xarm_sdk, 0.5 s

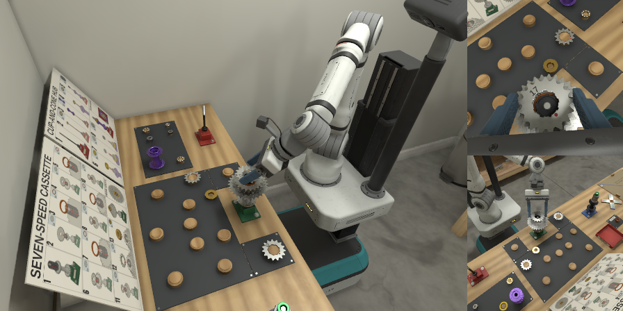R 451 143 168, 50 -38 -78, -62 -79 -1, 69. Camera 721 701 762, -28 -70 -66, -94 35 3
arm.set_servo_cartesian([451.3, 143.3, 168.0, -179.6, -38.8, -38.3])
arm.set_gripper_position(536)

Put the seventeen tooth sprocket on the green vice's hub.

arm.set_servo_cartesian([449.3, 143.8, 161.5, -179.8, -38.3, -38.6])
arm.set_gripper_position(465)
